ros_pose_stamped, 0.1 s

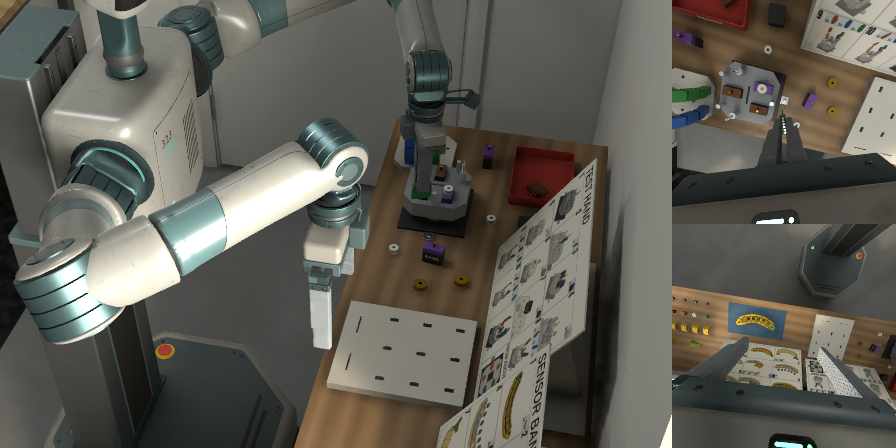R 483 -360 414, 0 0 -100, 0 100 0, 128. L 524 219 147, 0 -1 -100, 38 -92 1, 9. Base. Camera 702 -1270 1435, -17 71 -68, 98 22 -1
right_pose: {position: {x: 0.4834, y: -0.3604, z: 0.4141}, orientation: {x: 0.000, y: -1.000, z: -0.001, w: 0.001}}
right_gripper: {position: 0.1280}
left_pose: {position: {x: 0.5244, y: 0.2189, z: 0.1468}, orientation: {x: 0.981, y: 0.195, z: 0.001, w: 0.003}}
left_gripper: {position: 0.0087}
base: {forward: 0.0000, left: 0.0000, turn_left: 0.000}

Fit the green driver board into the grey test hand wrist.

right_pose: {position: {x: 0.4834, y: -0.3601, z: 0.4142}, orientation: {x: 0.001, y: -1.000, z: 0.000, w: 0.000}}
left_pose: {position: {x: 0.5407, y: 0.2837, z: 0.1458}, orientation: {x: 0.998, y: 0.055, z: 0.003, w: 0.000}}
left_gripper: {position: 0.0000}
